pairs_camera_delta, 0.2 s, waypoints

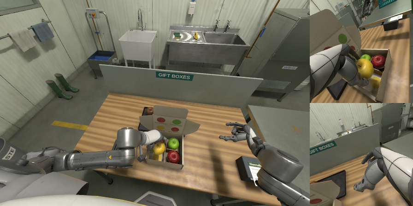R 359 139 603, -56 6 82, 67 -54 50, 50, tips 11 5 134, 16 97 135, 7 47 80, -11 43 71. L 16 238 641, 15 70 69, -80 50 -33, 43, tips 12 -11 134, 17 -92 135, 7 -49 67, -11 -47 60. Camera 779, 0 -68 -73

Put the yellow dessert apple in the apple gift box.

R: position x=+0 y=+0 z=+0 rotation rx=+0.1 ry=+0.1 rz=-0.2 grip=-1 thumb thumb_x=+0 thumb_y=-1 thumb_z=+0 index index_x=+0 index_y=+0 index_z=+0 middle middle_x=+0 middle_y=+0 middle_z=-1 ring ring_x=+0 ring_y=+0 ring_z=+0 | L: position x=+0 y=+13 z=+15 rotation rx=+0.1 ry=+0.0 rz=+0.2 grip=-15 thumb thumb_x=+0 thumb_y=-13 thumb_z=-1 index index_x=+1 index_y=+11 index_z=+0 middle middle_x=+0 middle_y=+0 middle_z=+1 ring ring_x=+0 ring_y=+1 ring_z=+0
